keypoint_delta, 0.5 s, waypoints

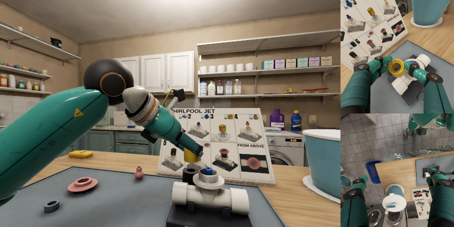R 355 -238 7, 0 100 1, -94 0 34, 126, tips 0 -75 146, 12 74 147, -12 74 147. L 52 90 356, 62 57 53, 52 21 -83, 27, tips 0 22 145, 12 -18 145, -12 -25 147. Base. Head 20 1. Camera 255, 0 2 100, 100 0 0

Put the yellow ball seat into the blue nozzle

R500500500 L534501477494496509511502485t500495499i500500500m500507498 B500500500 E499500
